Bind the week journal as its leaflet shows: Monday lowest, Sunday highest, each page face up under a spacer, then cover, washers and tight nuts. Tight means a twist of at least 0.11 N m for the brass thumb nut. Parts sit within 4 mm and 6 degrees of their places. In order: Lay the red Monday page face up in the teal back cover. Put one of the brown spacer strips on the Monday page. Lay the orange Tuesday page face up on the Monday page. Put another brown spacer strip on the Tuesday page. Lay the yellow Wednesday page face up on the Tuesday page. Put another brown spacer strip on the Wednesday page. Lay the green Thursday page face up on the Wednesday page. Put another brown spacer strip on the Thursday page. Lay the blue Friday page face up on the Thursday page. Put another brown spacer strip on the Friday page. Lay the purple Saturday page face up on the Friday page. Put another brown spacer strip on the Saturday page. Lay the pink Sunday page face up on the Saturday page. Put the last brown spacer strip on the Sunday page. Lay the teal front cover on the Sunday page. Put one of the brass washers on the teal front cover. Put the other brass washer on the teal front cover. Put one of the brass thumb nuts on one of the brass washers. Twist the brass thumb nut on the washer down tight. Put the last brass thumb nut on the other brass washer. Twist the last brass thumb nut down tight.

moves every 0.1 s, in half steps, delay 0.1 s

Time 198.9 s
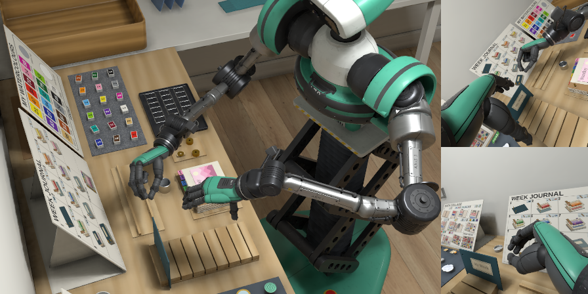C544 R463854567506554416415459468002t515539623i523557624m506557624r490540562l479539556e518859689 L505840544480598508593522471096t515512623i521394624m504394625r487393622l472396602e618816522

R501524492482496461500
R501524492483496463500m500501500r500500502l500500502e484488505
R503522490481496464500e479484505
R503522490483496466500r500499501
R500518493486498473500
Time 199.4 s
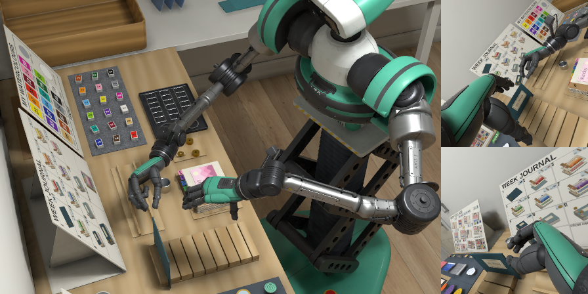C544 R464860564525533409406486469010t515534625i524560626m506560625r490541566l479539559e515857689 L505839544479598508593522471096t515512623i521394624m504394625r487393622l472396602e618815522

R499514496489498481500
R500506497495498489500
hold
hold
hold
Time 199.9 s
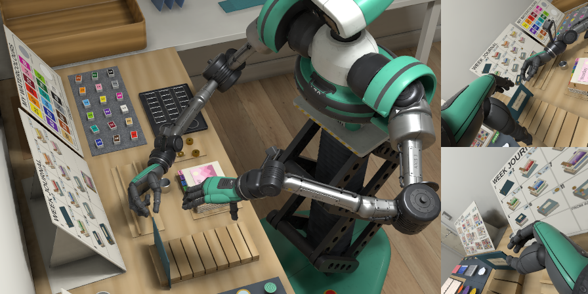C544 R464863563531521407405498468011t515534625i524560626m506560625r490540566l479539559e511854690 L505840544480598508593522471096t515512623i521394624m504394625r487393622l472396602e618815522

hold
R506502488
R510504476
R511506470
R509506471
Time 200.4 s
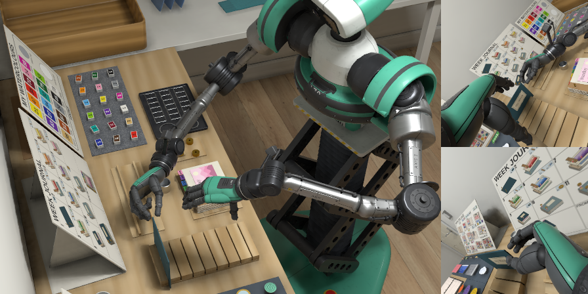C544 R465863559531521407405498468011t515534625i524560626m506560625r490540566l479539559e512855688 L505840544480598508593522471096t515512623i521394624m504394625r487393622l472396602e618815522

R508506477
R506504481
hold
R502498496
R500500500
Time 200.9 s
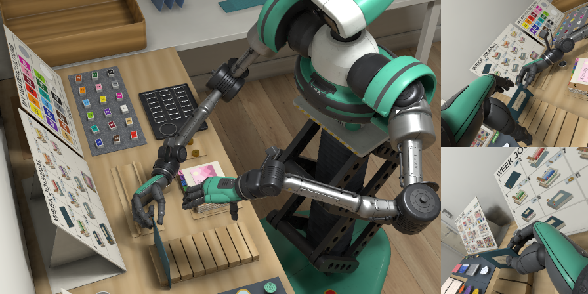C544 R466865554531522407405498468011t515534625i524560626m506560625r490540566l479539559e513857682 L505840544480598508593522471096t515512623i521394624m504394625r487393622l472396602e618815522

hold
Rt500504500i500496500m500497500
Rt500506500i500493500m500495500
R497498500500500497500m500495500
Rt500506500i500493499m500495500
R497500500500500500500t500502500i500497499m500495500
